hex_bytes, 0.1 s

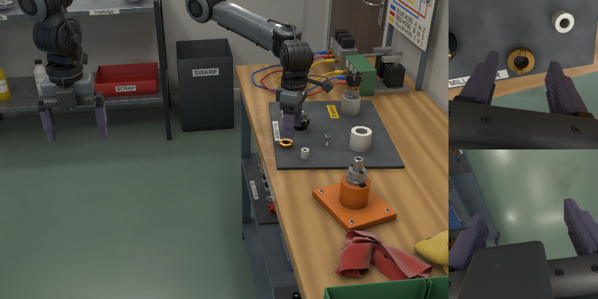R -317 511 918, 0 100 0, -100 0 -10, 94. L 170 690 1245, 0 100 0, -40 0 -92, 57. Base. Camera 764, -1 52 85, 100 3 0

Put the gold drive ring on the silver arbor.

8008008008008008000007F680181080080080063A800800800
